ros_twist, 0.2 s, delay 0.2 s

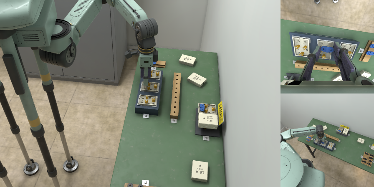R 573 -5 85, 0 1 -100, 4 100 1, 39. Base. Camera 502 -1036 993, 3 72 -70, 100 -4 1

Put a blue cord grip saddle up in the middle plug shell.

twist: {linear: {x: -0.001, y: 0.001, z: -0.008}, angular: {x: 0.00, y: 0.00, z: 0.00}}
gripper: {position: 0.036}
cmd_vel: {linear: {x: 0.000, y: 0.000}, angular: {z: 0.00}}
